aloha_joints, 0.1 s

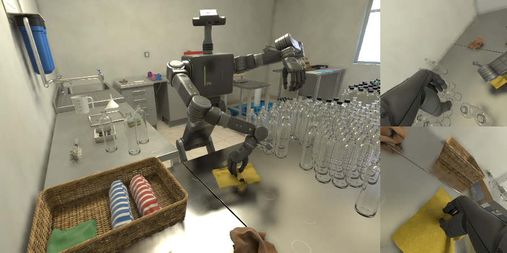R joints 66 5 -100 62 59 -104 159, 460 -103 14, 0 -3 -100, -9 -100 3, 0, tips 17 47 119, 20 61 124, 4 60 124, -13 59 122, -27 62 109. L joints 111 56 -90 119 81 -75 50, 441 183 393, 0 0 -100, -96 27 0, 31, tips 15 -24 125, 21 -70 126, 4 -70 126, -13 -71 121, -28 -73 109. Torso joints 363. Base. Camera 1111 -641 604, -84 38 -38, 43 90 -4
[1.933, 0.980, -1.567, 2.076, 1.409, -1.304, 0.871, 0.33, 0.015, -0.024, 0.125, 0.021, -0.070, 0.126, 0.004, -0.070, 0.126, -0.013, -0.071, 0.121, -0.028, -0.073, 0.109, 1.148, 0.091, -1.754, 1.091, 1.026, -1.816, 2.773, 0.00, 0.017, 0.047, 0.119, 0.020, 0.061, 0.124, 0.004, 0.060, 0.124, -0.013, 0.059, 0.122, -0.027, 0.062, 0.109, 0.363, 0.000, 0.000, 0.000]

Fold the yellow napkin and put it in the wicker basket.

[1.933, 0.980, -1.567, 2.076, 1.409, -1.304, 0.871, 0.33, 0.015, -0.023, 0.125, 0.021, -0.070, 0.126, 0.004, -0.070, 0.126, -0.013, -0.071, 0.121, -0.028, -0.073, 0.109, 1.150, 0.084, -1.755, 1.079, 1.028, -1.823, 2.765, 0.00, 0.019, 0.062, 0.112, 0.020, 0.046, 0.119, 0.005, 0.055, 0.122, -0.013, 0.058, 0.122, -0.027, 0.059, 0.109, 0.363, 0.000, 0.000, 0.000]
